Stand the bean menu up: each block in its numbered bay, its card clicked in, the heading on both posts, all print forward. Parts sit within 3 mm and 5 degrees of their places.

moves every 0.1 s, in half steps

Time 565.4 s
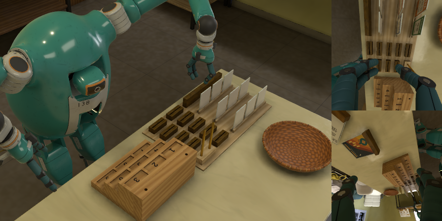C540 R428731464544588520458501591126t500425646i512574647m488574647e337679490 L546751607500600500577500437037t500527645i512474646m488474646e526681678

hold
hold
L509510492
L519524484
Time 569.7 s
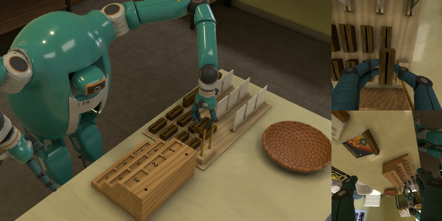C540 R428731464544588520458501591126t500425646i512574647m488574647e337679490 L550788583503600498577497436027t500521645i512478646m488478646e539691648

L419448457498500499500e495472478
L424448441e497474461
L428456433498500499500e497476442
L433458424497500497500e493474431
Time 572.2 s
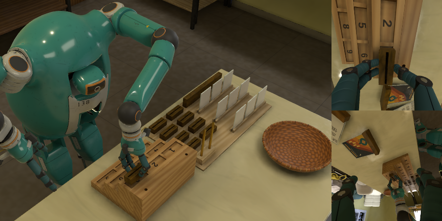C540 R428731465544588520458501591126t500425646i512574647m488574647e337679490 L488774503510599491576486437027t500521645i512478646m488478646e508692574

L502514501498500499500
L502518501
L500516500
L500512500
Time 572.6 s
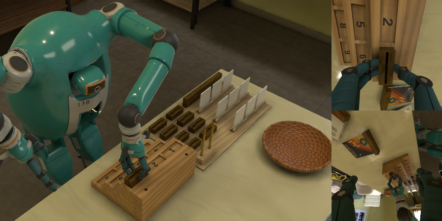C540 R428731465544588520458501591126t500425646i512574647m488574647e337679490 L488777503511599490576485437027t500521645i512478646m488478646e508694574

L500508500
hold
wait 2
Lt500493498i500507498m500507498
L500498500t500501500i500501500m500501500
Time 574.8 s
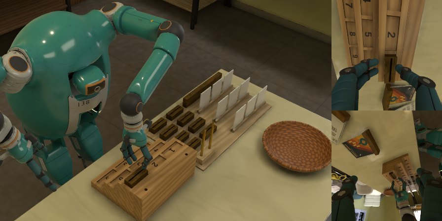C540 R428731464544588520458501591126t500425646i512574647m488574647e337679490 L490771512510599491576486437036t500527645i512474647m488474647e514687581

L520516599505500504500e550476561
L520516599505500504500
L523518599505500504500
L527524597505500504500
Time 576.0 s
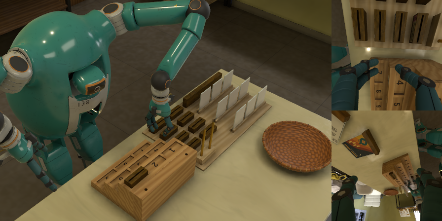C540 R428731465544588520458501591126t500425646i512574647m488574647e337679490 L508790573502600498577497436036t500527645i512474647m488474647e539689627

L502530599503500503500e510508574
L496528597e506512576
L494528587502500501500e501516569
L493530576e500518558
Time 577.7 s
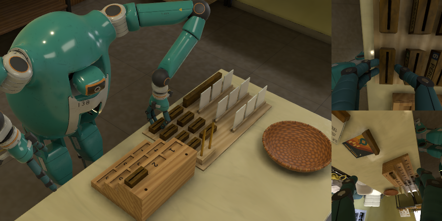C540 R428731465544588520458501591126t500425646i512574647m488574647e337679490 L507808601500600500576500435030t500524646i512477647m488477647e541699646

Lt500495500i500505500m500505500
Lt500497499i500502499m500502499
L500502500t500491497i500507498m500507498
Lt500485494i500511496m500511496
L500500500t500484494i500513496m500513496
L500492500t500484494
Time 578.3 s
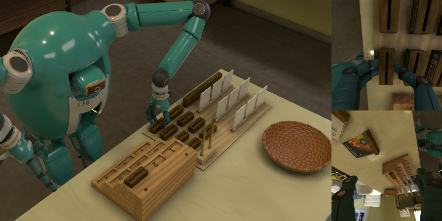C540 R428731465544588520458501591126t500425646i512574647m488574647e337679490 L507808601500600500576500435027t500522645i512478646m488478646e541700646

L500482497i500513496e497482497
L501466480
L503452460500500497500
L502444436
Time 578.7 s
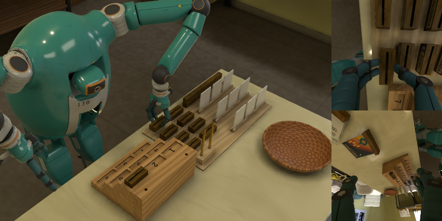C540 R428731465544588520458501591126t500425646i512574647m488574647e337679490 L507800595501600500576499435027t500522645i512478646m488478646e540695644

L504440419498500499500
L503440408497500497500e491460437
L500442405e488460431
L495444404497500497500e485468432
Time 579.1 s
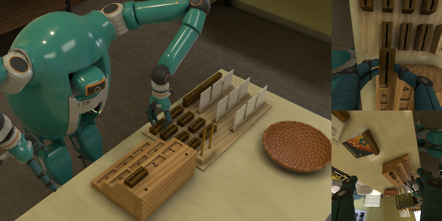C540 R428731465544588520458501591126t500425646i512574647m488574647e337679490 L508787576502600498576497435027t500522645i512478646m488478646e539687631

L493446404497500497500e482472435
L490452404495500496500e479480432
L489454399495500496500e476482430
L488462397495498496500
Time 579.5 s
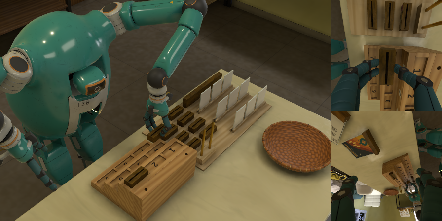C540 R428731465544588520458501591126t500425646i512574647m488574647e337679490 L505777554505600496576493436027t500522645i512478646m488478646e534682616

L489468396494500495500
L493474394495500493500
L496478394495500493500
L495486401495500496500
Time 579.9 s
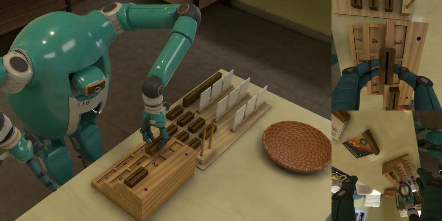C540 R428731465544588519458501591126t500425646i512574647m488574647e337679490 L504772535509599493576489436027t500522645i512478646m488478646e528682600

L496494415495500496500
L498508443495500496500
L499518470
L499516489
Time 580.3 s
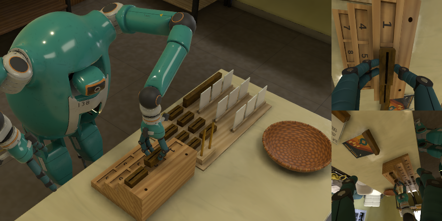C540 R428731465544588520458501591126t500425646i512574647m488574647e337679490 L503773521511599491576486436027t500522645i512478646m488478646e523686591

L500508497
hold
hold
hold
L502506501
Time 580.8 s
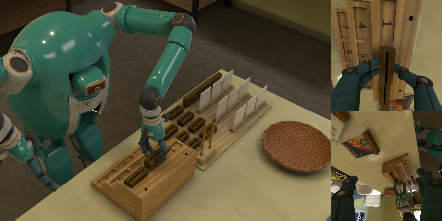C540 R428731465544588520458501591126t500425646i512574647m488574647e337679490 L503774521511599490576485436027t500522645i512478646m488478646e523686590

L500514503
L499518502
L500516500
L500512500e497502497
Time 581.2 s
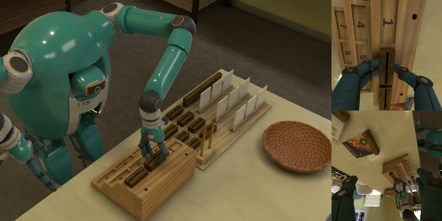C540 R428731465544588520458501591126t500425646i512574647m488574647e337679490 L503777521511599490576485436027t500522645i512478646m488478646e523688590

L500508500e498498499
Le500498500
hold
hold
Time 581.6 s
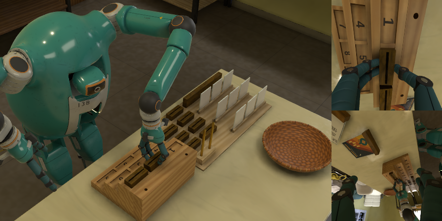C540 R428731465544588520458501591126t500425646i512574647m488574647e337679490 L503778521511599490576485436027t500522645i512478646m488479646e523688589

hold
L500498500t500488496i500509497m500509497
Lt500496499i500503499m500503499
L500498500t500501500i500499500m500499500
Lt500502500i500498500m500498500
Lt500503500i500497500m500497500
hold
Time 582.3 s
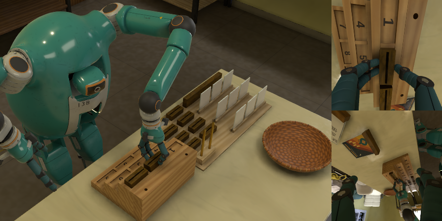C540 R428731465544588520458501591126t500425646i512574647m488574647e337679490 L503778521511599490576485436032t500525645i512476646m488476646e523688590

hold
hold
hold
hold
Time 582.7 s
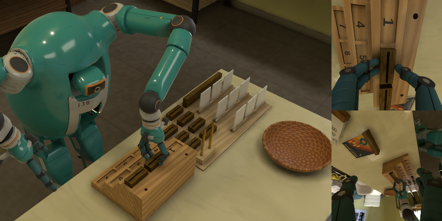C540 R428731465544588520458501591126t500425646i512574647m488574647e337679490 L503778521511599490576485436035t500526645i512475646m488475646e523688590

L500496500
L499492502
L499488502
L499484502
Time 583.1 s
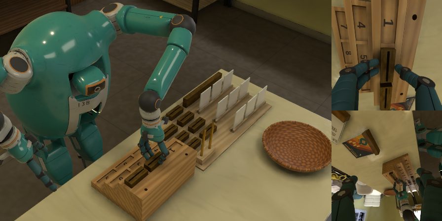C540 R428731465544588520458501591126t500425646i512574647m488574647e337679490 L503776522511599490576485436035t500526645i512475646m488475646e523687590

L499478502t500501500m500499500
L499472504i500499500
L509478521500500503500
L525488542502500504500
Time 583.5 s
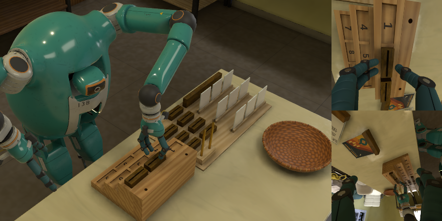C540 R428731464544588520458501591126t500425646i512574647m488574647e337679490 L504771523510599490576486436036t500527645i512474646m488474646e524684593

L542502565503500503500
L553512580503500503500
L556516588505500504500e536496578
L558516589505500504500
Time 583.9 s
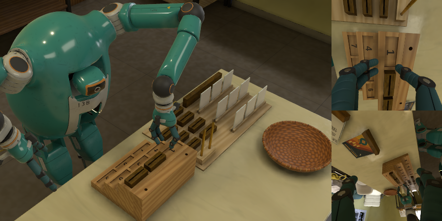C540 R428731465544588520458501591126t500425646i512574647m488574647e337679490 L514773539508599492576489436036t500527645i512474646m488474646e532683608

L558518589505500504500
L558524589505500504500
L559528588505500504500
L559532585503500503500e515512578
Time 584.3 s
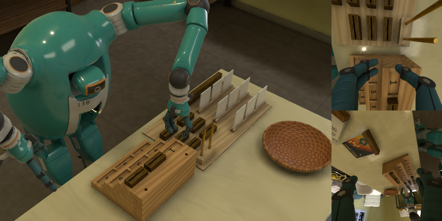C540 R428731465544588520458501591126t500425646i512574647m488574647e337679490 L527778558505600495576493436036t500527645i512474646m488474646e538685626

L558538583503500503500e510512572
L557538581503500503500
L561542579503500503500
L565542574503500503500
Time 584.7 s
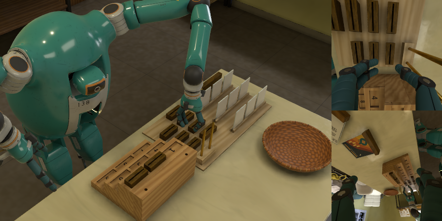C540 R428731464544588520458501591126t500425646i512574647m488574647e337679490 L539786576503600497576496436036t500527645i512474646m488474646e539689642

L568542571503500503500
L571542568503500503500
L568542559503500503500e501520527
L560540546e502520513
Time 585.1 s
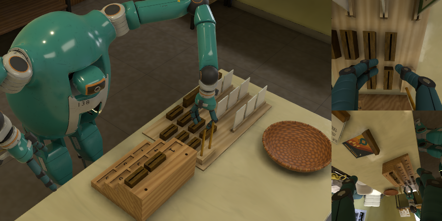C540 R428731465544588520458501591126t500425646i512574647m488574647e337679490 L554795590501600499576499436036t500527645i512474646m488474646e540694651

L542536528e503518503
L522530514
L509516505500500500500
L502508501
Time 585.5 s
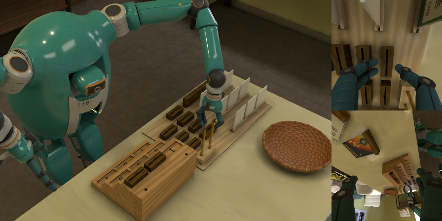C540 R428731465544588520458501591126t500425646i512574647m488574647e337679490 L560801594500600499576499436036t500527645i512474646m488474646e540697651

hold
hold
hold
L501510498
L501520498
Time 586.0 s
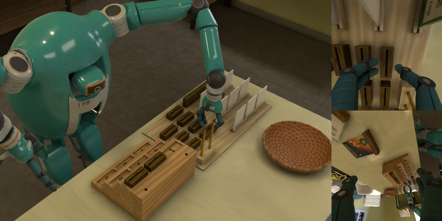C540 R428731465544588520458501591126t500425646i512574647m488574647e337679490 L560802594500600499577499436036t500527645i512474646m488474646e540698650

L500526500
L500524500t500496500i500504500m500504500
L500518500t500495500
L500510500i500504500m500505500
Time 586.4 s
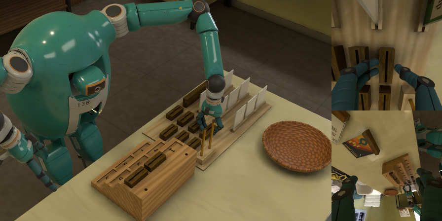C540 R428731465544588520458501591126t500425646i512574647m488574647e337679490 L560807594500600499577499436032t500525645i512476646m488476646e541701649

Lt500495500i500504500m500505500
L500502500t500498500i500501500m500501500
Lt500492497i500506498m500506498
Lt500486495i500510497m500510497
L500500500t500484494i500512496m500512496
L500492500t500484494i500512496m500513496
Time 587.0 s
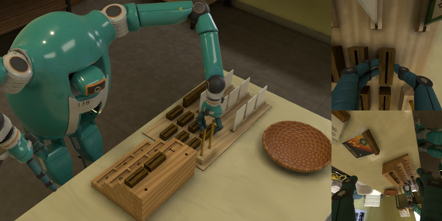C540 R428731465544588520458501591126t500425646i512574647m488574647e337679490 L560808594500600499576499436027t500522645i512478646m488478646e541701648

L498482499i500513496
L484462489
L467444477500500497500
L449432461498500496500
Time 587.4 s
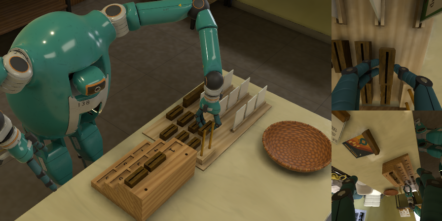C540 R428731465544588520458501591126t500425646i512574647m488574647e337679490 L557800592501600499576499436027t500522645i512478646m488478646e540697650

L438430450
L436430440497500497500e495460472
L439432432497500497500e494460464
L440436428497500497500e495468454
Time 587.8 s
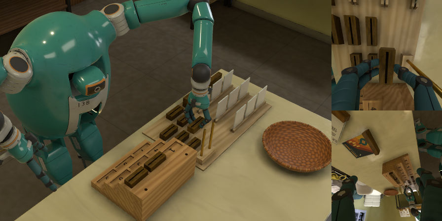C540 R428731465544588520458501591126t500425646i512574647m488574647e337679490 L543785579504600497576495436027t500522645i512478646m488478646e539688645

L444438423495500496500e493468447
L444448421495500496500
L448452413495500496500
L446464409495500496500
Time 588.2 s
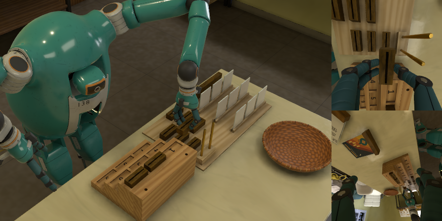C540 R428731465544588520458501591126t500425646i512574647m488574647e337679490 L532774562507600494576491436027t500522645i512478646m488478646e537682632

L447474405495500496500
L449488412495500496500
L454500421495500496500e478498418
L470514446
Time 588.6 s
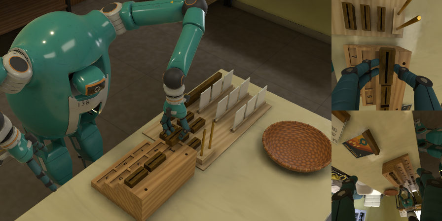C540 R428731464544588520458501591126t500425646i512574647m488574647e337679490 L521771543510599491576487436027t500522645i512478646m488478646e534681614

L485522471498500499500
L495518490
hold
hold
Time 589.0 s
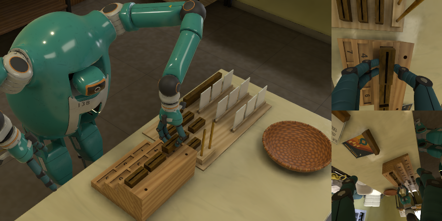C540 R428731465544588520458501591126t500425646i512574647m488574647e337679490 L519774540510599491576486436027t500522645i512478646m488478646e533683609

hold
hold
L500508500498500499500
L500514500
L499518502
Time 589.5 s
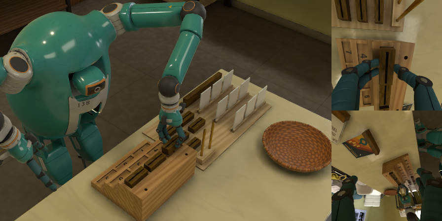C540 R428731465544588520458501591126t500425646i512574647m488574647e337679490 L519775540511599490576485437027t500522645i512478646m488478646e533684609

L500516500
L500512500
L502508501
hold
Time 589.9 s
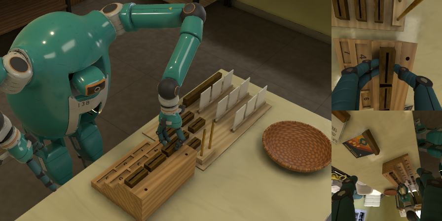C540 R428731464544588520458501591126t500425646i512574647m488574647e337679490 L519778539511599490576485437027t500522645i512478646m488478646e533685608

L500504500
hold
L500500500
Lt500488496i500509497m500510497
Lt500496499i500503499m500503499
L500498500t500501500i500499500m500499500
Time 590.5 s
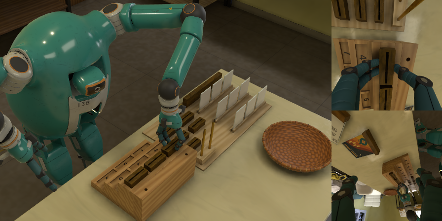C540 R428731465544588520458501591126t500425646i512574647m488574647e337679490 L519778540511599490576485437028t500522645i512477646m488478646e533685609

Lt500502500i500498500m500498500
Lt500503500i500497500m500497500
hold
hold
hold
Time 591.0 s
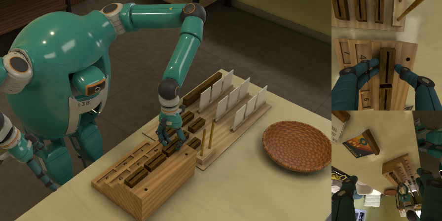C540 R428731465544588520458501591126t500425646i512574647m488574647e337679490 L519778540511599490576485437034t500526645i512474646m488475646e533685609

hold
Li500501500
L500498500
L499496502
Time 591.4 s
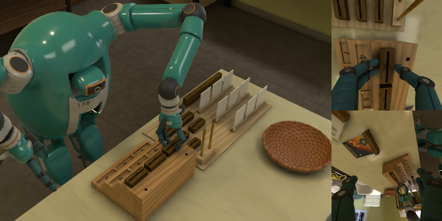C540 R428731465544588520458501591126t500425646i512574647m488574647e337679490 L519778540511599490576485437034t500526645i512475646m488474646e533685609

L499492502
L499488502
L499482502
L499476502t500501500i500499500
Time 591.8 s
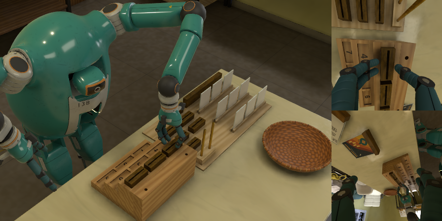C540 R428731465544588520458501591126t500425646i512574647m488574647e337679490 L518774540511599490576485436034t500526645i512475646m488474646e533684610

L499472507
L506476521502500501500m500499500
L513486540503500503500t500501500
L523504562503500505500
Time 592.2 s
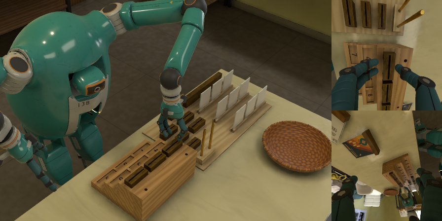C540 R428731464544588520458501591126t500425646i512574647m488574647e337679490 L520770546510599491576487436036t500527645i512474646m488474646e534681615

L527520579505500507500e517502567
L528536584508500507500
L525546579506500505500
L520560575508500507500
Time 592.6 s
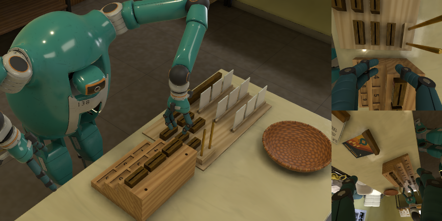C540 R428731465544588520458501591126t500425646i512574647m488574647e337679490 L526779563505600495576493436036t500527645i512474646m488473646e537683629

L518564571505500507500
L517566570505500507500
L515566565505500504500
L513564553503500503500e506526521
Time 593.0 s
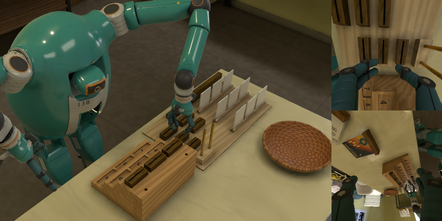C540 R428731465544588520458501591126t500425646i512574647m488574647e337679490 L529793578501600498577498436036t500527645i512474646m488473646e540691638

L509558539503500503500
L506542521
L503528508
L500514503
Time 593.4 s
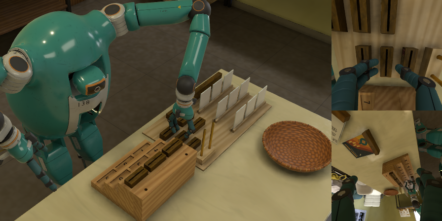C540 R428731465544588520458501591126t500425646i512574647m488574647e337679490 L530801582500600499577500436036t500527645i512474646m488473646e541695639

L499506502
hold
hold
hold
L500510500
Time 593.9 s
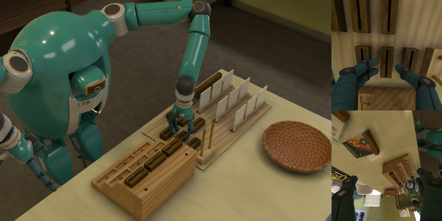C540 R428731465544588520458501591126t500425646i512574647m488574647e337679490 L530802582500600499577499436036t500527645i512474646m488473646e541695639

L498520499
L498526499
L501524498t500496500i500503500m500504500
L502518501t500495500i500504500m500505500
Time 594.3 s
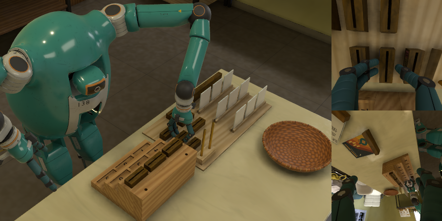C540 R428731465544588520458501591126t500425646i512574647m488574647e337679490 L530807582500600500577500436034t500526645i512475646m488475646e541699637

L500510500t500495500
L500504500t500495500i500504500m500505500
Lt500497499i500501500m500502500
Lt500491497i500506498m500506498
Lt500486495i500511497m500511497
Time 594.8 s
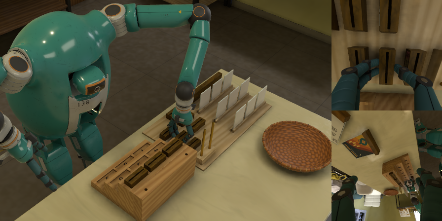C540 R428731465544588520458501591126t500425646i512574647m488574647e337679490 L530808582500600499577499436029t500523645i512477646m488477647e541700637

L500500500t500484494i500512496m500512496
L500492500t500484494i500512496m500513496
L498482499
L494458495
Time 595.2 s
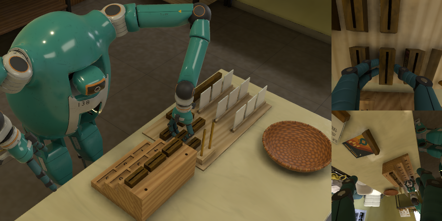C540 R428731465544588520458501591126t500425646i512574647m488574647e337679490 L530807582500600500577499436027t500522645i512478646m488478646e541699637

L485436487i500512497e493458505
L471424470497500497500
L455422457497500495500
L445430445497500495500
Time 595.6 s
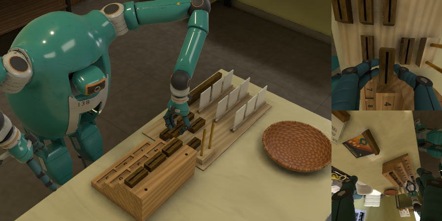C540 R428731465544588520458501591126t500425646i512574647m488574647e337679490 L524791576502600498577497436027t500522645i512478646m488478646e540690636

L440444435495500493500
L435460428495500493500e485476422
L430474425494500495500e479480411
L427486422492500493500
